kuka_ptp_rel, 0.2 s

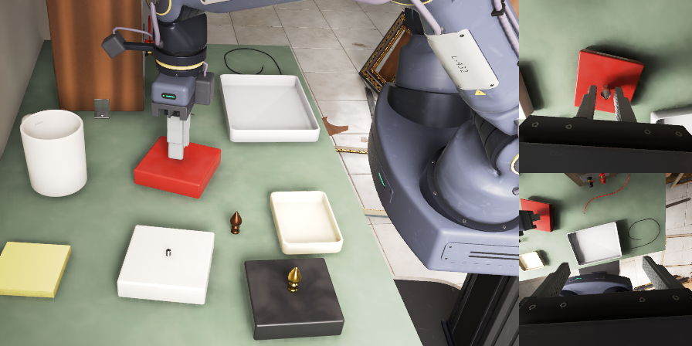R joints -28 20 3 70 -18 100 29, 434 -112 1115, 0 0 -100, 0 -100 0, 110. L joints 7 41 28 89 -41 67 -150, 508 137 853, 0 0 -100, -13 -99 0, 26. Torso joints 417. Camera 433 850 1320, -5 -81 -58, -100 0 9

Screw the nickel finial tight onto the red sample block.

; hold
